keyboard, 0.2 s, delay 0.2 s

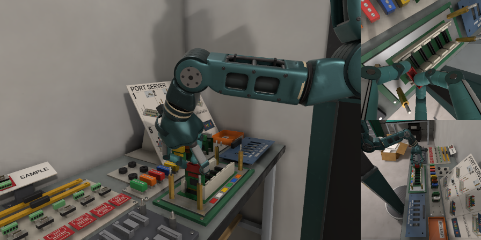R 31 223 527, 31 86 41, 95 -27 -15, 23, tips 0 -28 152, -3 -1 138, -25 15 152. Base. Camera 320, -1 22 98, 100 3 0

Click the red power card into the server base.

> f1 x15 thumb 0 -1 1 middle 1 2 0
